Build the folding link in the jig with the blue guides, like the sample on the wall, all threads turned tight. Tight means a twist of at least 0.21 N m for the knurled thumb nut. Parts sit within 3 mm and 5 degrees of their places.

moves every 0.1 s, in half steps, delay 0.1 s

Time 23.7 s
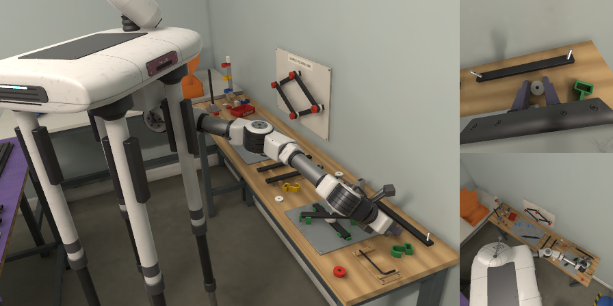C528 R600676456572564525533500406026e511626518

R499498502
R496480509500502500500
R490458520
R482436533500504500500
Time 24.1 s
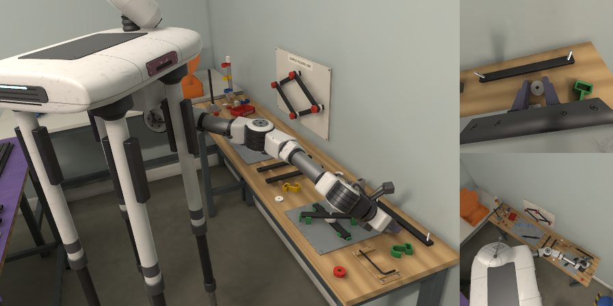C528 R599672458573564524532500405026e513624523

R475424543500506500500
R468428558500508500500
R462438569501512498500
R456458581503516499500
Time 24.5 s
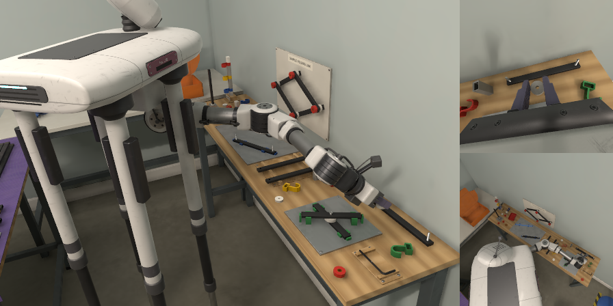C528 R592658469575564519526499403026e519617544

R451476587502520501500
R448490590500522500500
R448496590500522500500
R448500590502522501500
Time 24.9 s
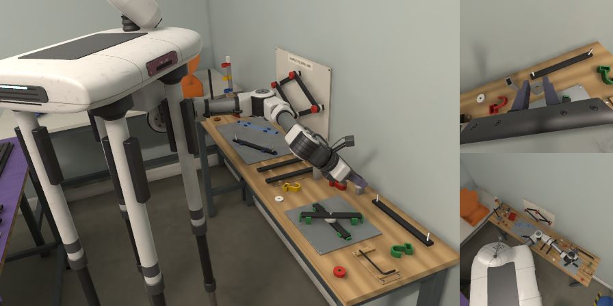C528 R581655488577564508510500401026e517615573

R448502590502524501500
R449502593500524500500
R447500592500524500500e438494628
R447500592500524500500e426490622
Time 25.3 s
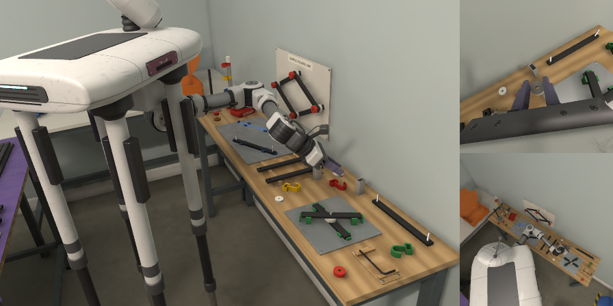C528 R570655507577564494493500400026e507615600

R448500590500524500500
R448500590500524500500
R445502591500524500500
R445502591500524500500e378490597
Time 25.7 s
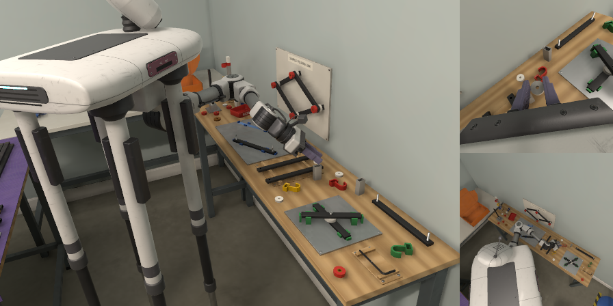C528 R558655527575564481475500403026e486615624

R446500589500522500500
R446500589500522500500
R446502589500524500500e352462558
R446500589502524501500
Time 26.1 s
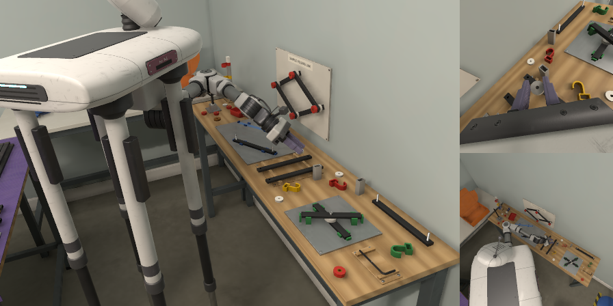C528 R547655546570564468459500409026e456610640

R446500589502524501500
R449502582500522500500e374412504
R452502577500522500500e396394485
R456506577500518500500e409438485
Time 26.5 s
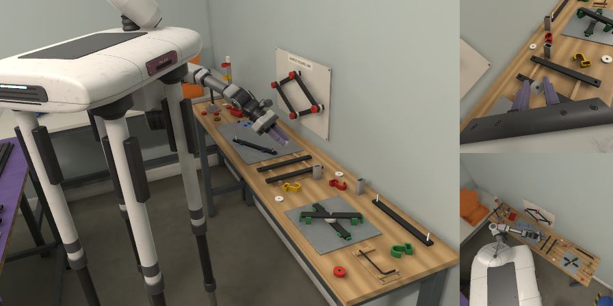C528 R535655564564564457445500417026e429592642

R458514578501514498500e405526499
R460522574500514500500
R461532563500514500500
R466536552500510500500
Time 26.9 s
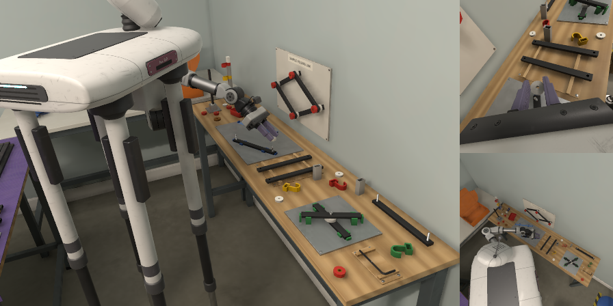C528 R527660579560564451437499422026e409604642

R477532538500506500500
R486524524
R493512510
R498504504
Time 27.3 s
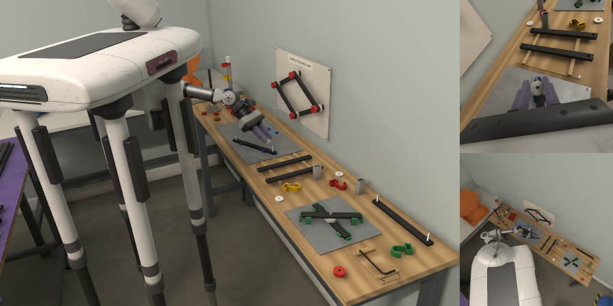C528 R523665585558564449435499424026e403612641

hold
hold
R511502492502500501500
R519504483
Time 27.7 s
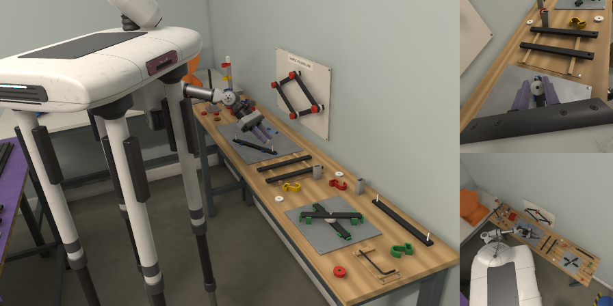C528 R524665584558564450435500424026e404611641

R526504479
R525504481502500501500
R518506486
R508508493
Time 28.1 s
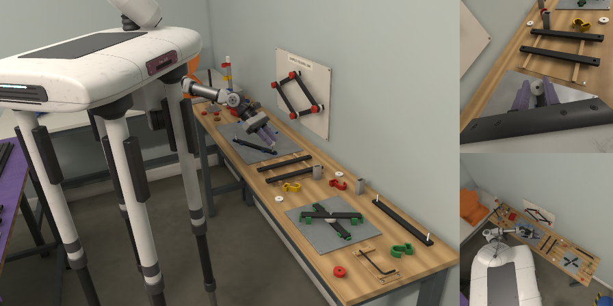C528 R529666581557565450435500424026e413608643

R501508498
R500508500
hold
hold
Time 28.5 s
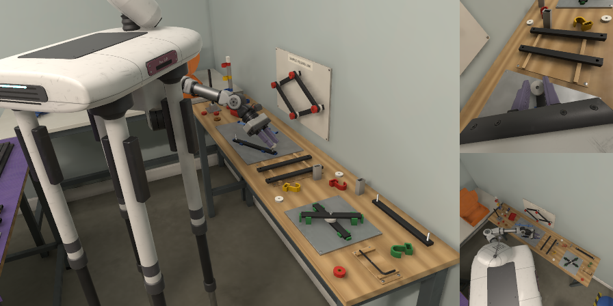C528 R529668580557565450435500424026e413608643

hold
R500512500
R500524500
R500530500
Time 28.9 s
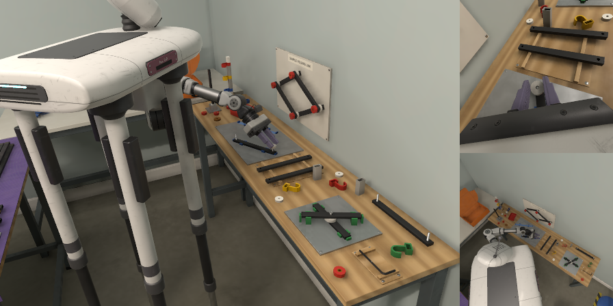C528 R529670580557565450435500424026e414609643

R500526500
R500516500
hold
hold
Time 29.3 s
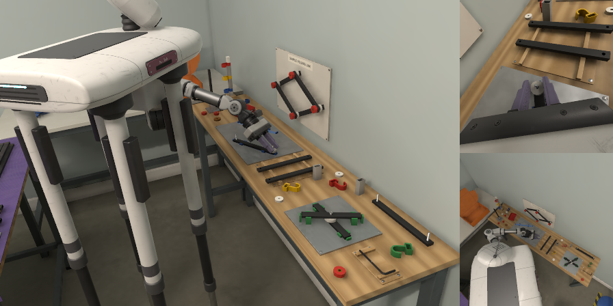C528 R529674580558565450435500424025e414611643

R499504502500500500540
R499504502500500500540
R499504502502500501540
R500504500502500501540
R500504500500500500540
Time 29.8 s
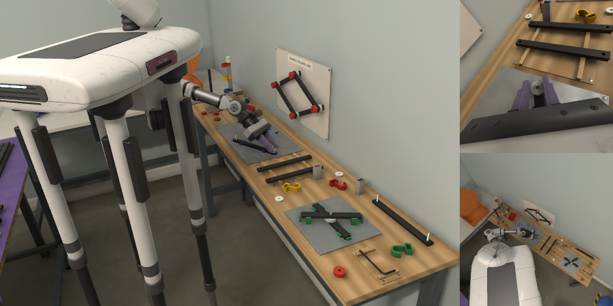C528 R529674580558565450435500424029e414611643

R500500500500500500533
hold
hold
hold
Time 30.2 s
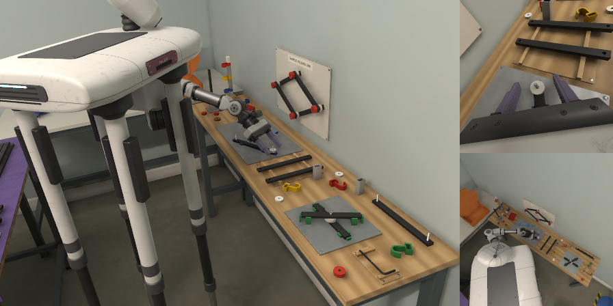C528 R529674580558565450435500424069e414611643

hold
R504490497
R507470490
R514450476500502500500
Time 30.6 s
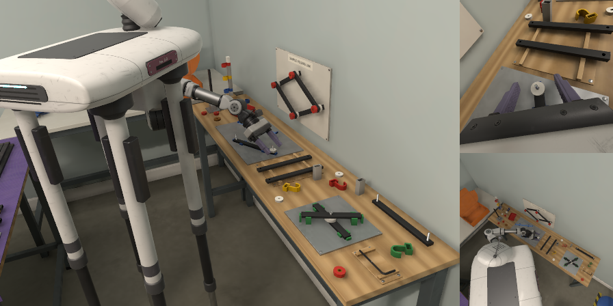C528 R530671579558565450435500424069e415609643

R523432462500504500500
R532432447500506500500
R542448431500506500500
R549470417500508500500
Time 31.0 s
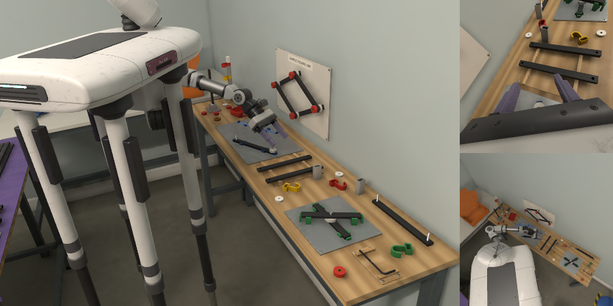C528 R536658569556565449432500427069e427599643

R554486411500510500500
R557496410500512500500
R557500410500510500500
R555500409500510500500
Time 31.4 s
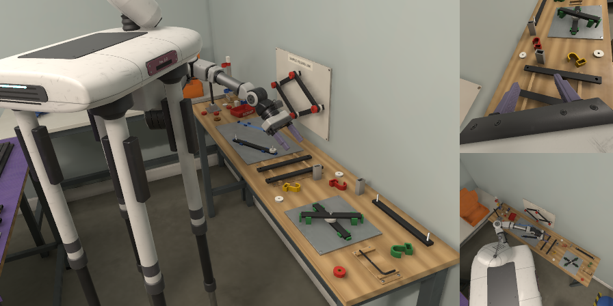C528 R548657550551566445427500432069e452594639

R555498409500510500500
R554500411500510500500
R556500412500510500500
R556498412500510500500
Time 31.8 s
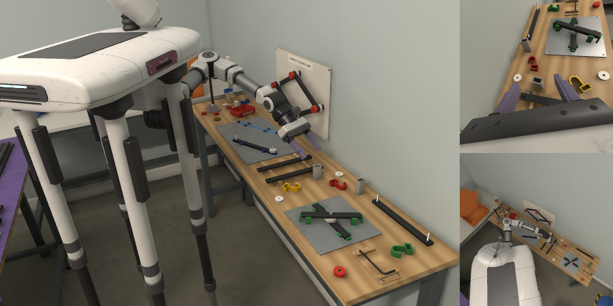C528 R560657530547566441421500438069e474594630

R557498410500510500500
R555498409500512500500
R554500411500512500500
R556498412500510500500
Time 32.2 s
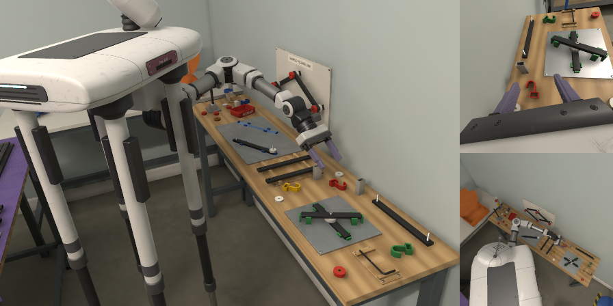C528 R572657511541566438416500445069e492599617

R556498412500510500500
R556498412500510500500
R556500412500510500500
R556500412500510500500
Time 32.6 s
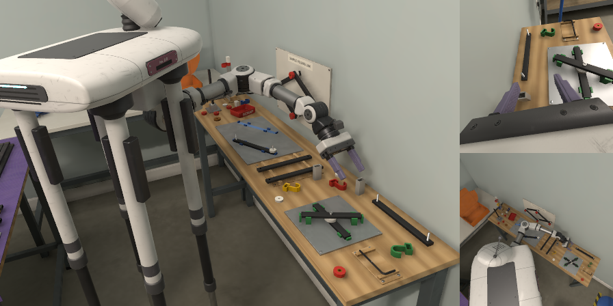C528 R584657491536567435412500452069e506605600

R556500412500510500500
R556506412501508498500
R557518414499508497500
R553530423498506499500
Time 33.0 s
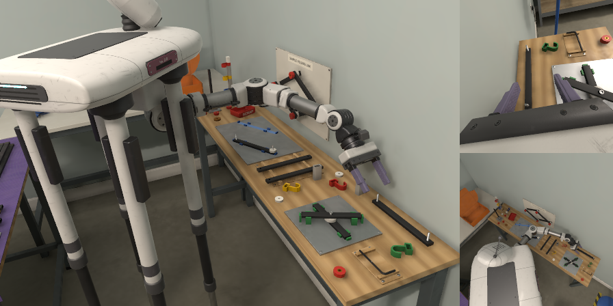C528 R596658472531567433409500459069e516613579

R544540437500504500500
R532536453
R522528468
R514516485
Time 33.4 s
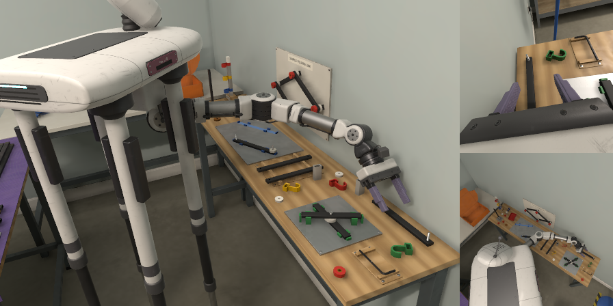C528 R603666461529567432408500461069e519619562

R507508495
hold
hold
hold
R501514503
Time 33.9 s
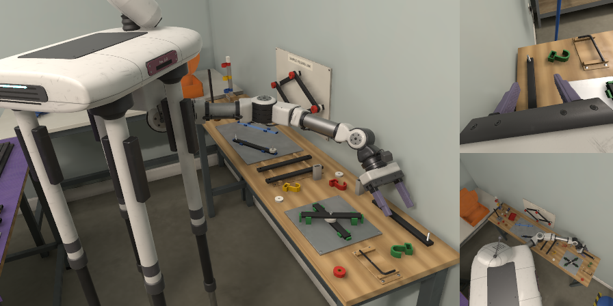C528 R603667460530567432408500460069e519620561

R501530507
R501544507
R501544507
R499538502
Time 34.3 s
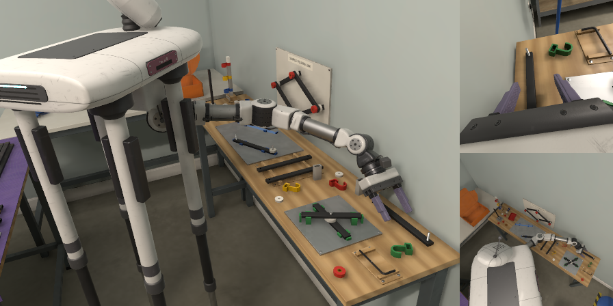C528 R603675462530567432408500460069e518625561

R500526500500498500500
R500514500
hold
hold
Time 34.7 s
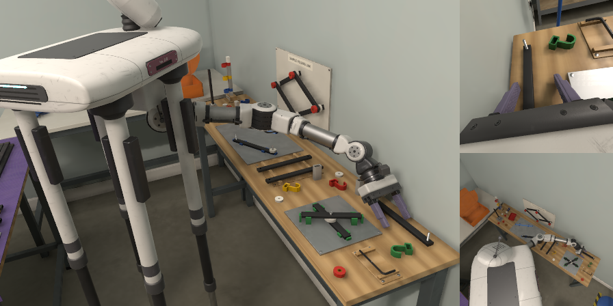C528 R604678462530567432409500460069e518626561

hold
R500500500500500500460
R500500500500500500460
R500500500500500500460
hold
R500500500500500500460
R500500500500500500460
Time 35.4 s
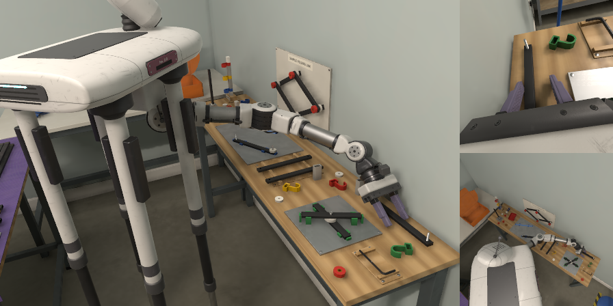C528 R604678462530567432409500460038e518626561

R498500499500500500469
hold
R500500500
hold
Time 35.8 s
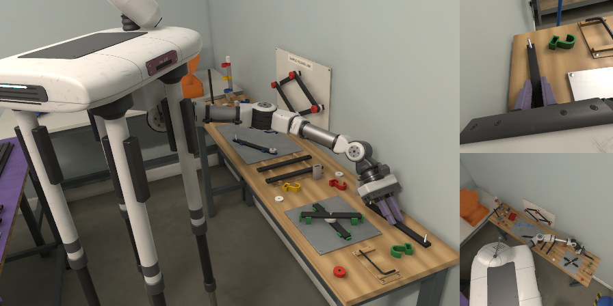C528 R603678462530567432409500460019e518626561

hold
hold
R496480509
R490458522
R483434536
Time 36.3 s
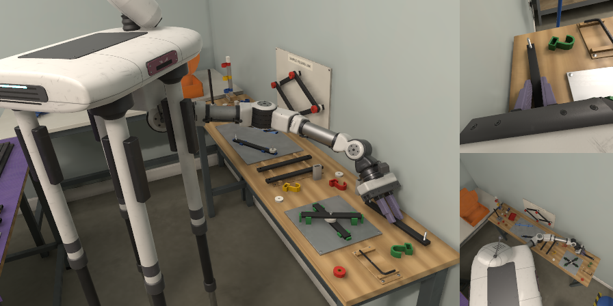C528 R603674464530567432409500459019e518624565

R476424546500502500500
R469428560
R463440573
R457460584
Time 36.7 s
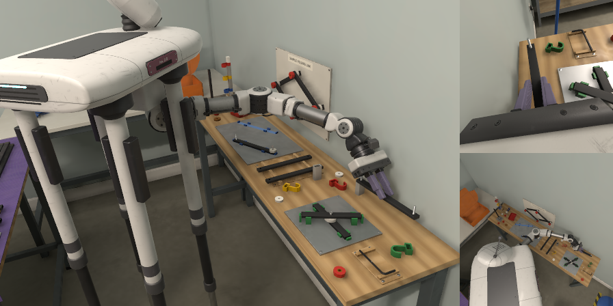C528 R596660476530567432409501460019e515615581

R454476591
R451492596497502501500
R450498598
R450500598500502500500e443500590
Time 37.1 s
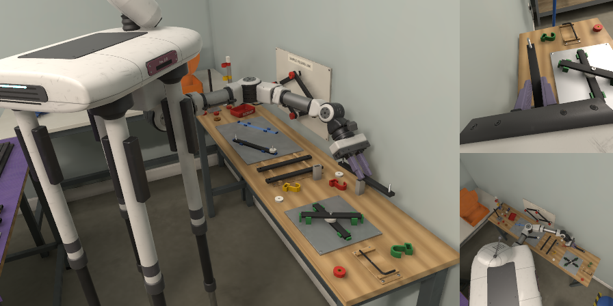C528 R586657496530566431408500460019e506613602

R450500598e439500584
R450500598500502500500e435506580
R450502598e430512575
R452500599
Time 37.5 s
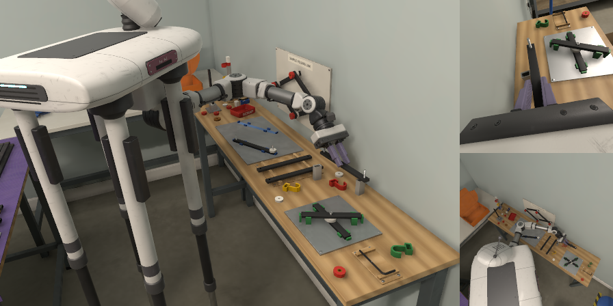C528 R576657517529566431408500461019e492614619

R452500599499502502500
R452500599
R450500598498502499500
R450500598
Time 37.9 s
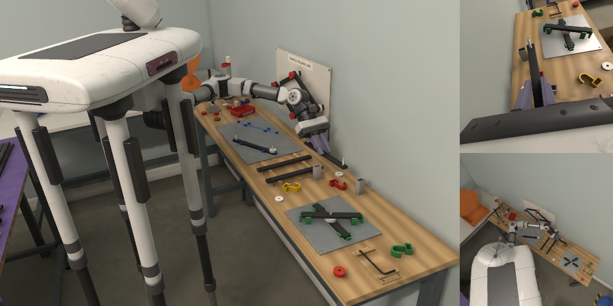C528 R565657538529566431408499462019e475618632

R452502599500502500500
R453512597
R455524594
R461534581
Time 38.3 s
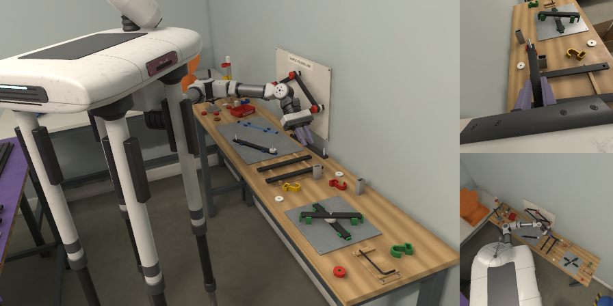C528 R555659558528566430407499462019e457623640

R469540565
R478536545
R486524529
R493512514
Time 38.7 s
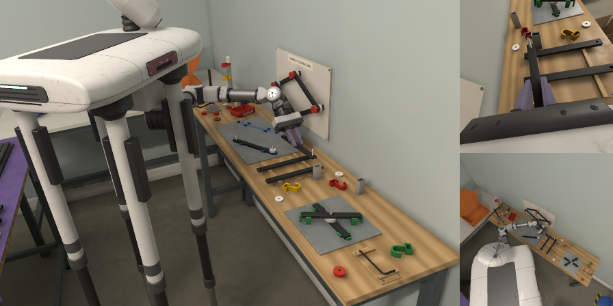C528 R550666569528566430407499463019e448628641

R497504505
hold
hold
B501500504
B503502514
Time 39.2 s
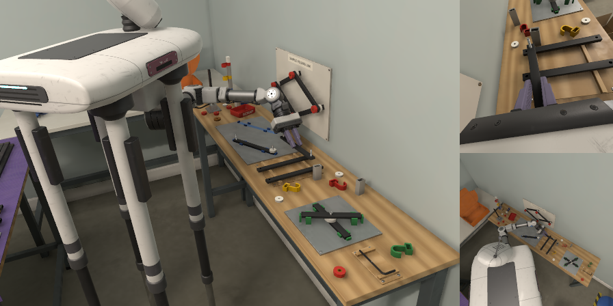C528 R550667570528566430407499462019e447628642

B505504530
R499500502498500499500 B508507545
B510508557
B512509565
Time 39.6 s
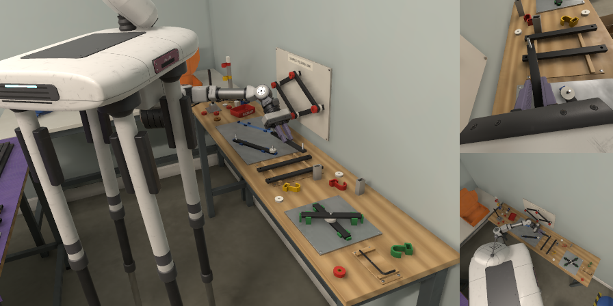C528 R539667591536566434413499451019e428629649

B513510569
B512510568
B511509564
B510508555
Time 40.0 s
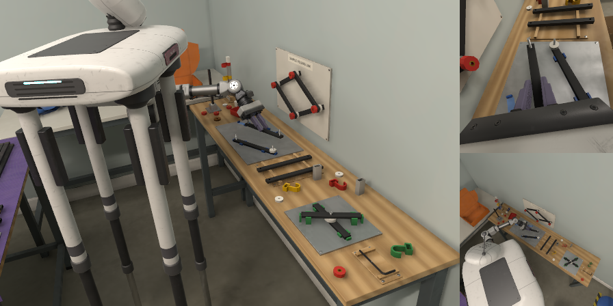C528 R516667622549565442424499435019e396629657

B508506543
B505504528
B502502513
hold
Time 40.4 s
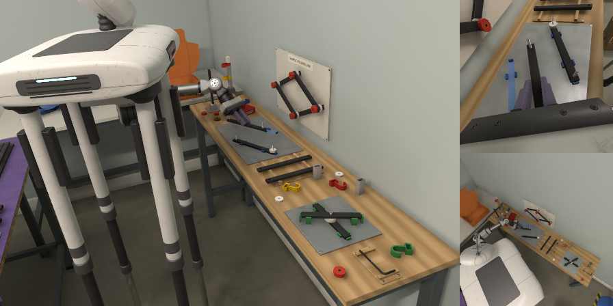C528 R503667635554565447431499428019e380629659

hold
hold
hold
hold
R512502514
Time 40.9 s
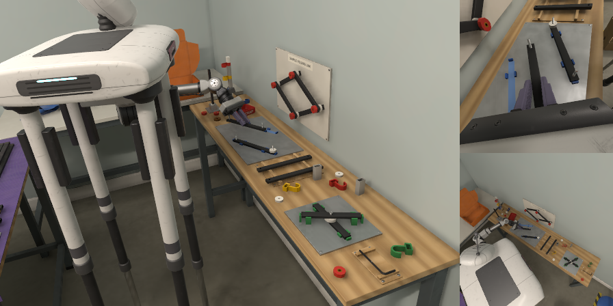C528 R503667634554566447430499428019e381629659

R525504529
R538508544
R548512554500498500500
R549510555
